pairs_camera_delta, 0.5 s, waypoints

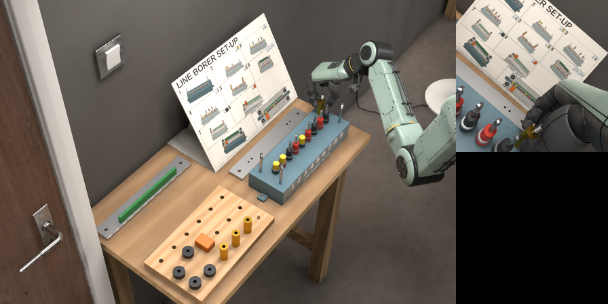R 283 -150 1941, -1 66 75, -83 -42 36, 12, tips 19 40 149, 31 72 150, 8 70 149, -14 51 67. Base. Camera 1426, 0 -68 -73

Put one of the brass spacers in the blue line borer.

position x=+0 y=+0 z=+0 grip=+4 thumb thumb_x=+0 thumb_y=-2 thumb_z=+0 index index_x=+0 index_y=+2 index_z=+0 middle middle_x=+0 middle_y=+1 middle_z=+0 ring ring_x=+0 ring_y=-1 ring_z=+0
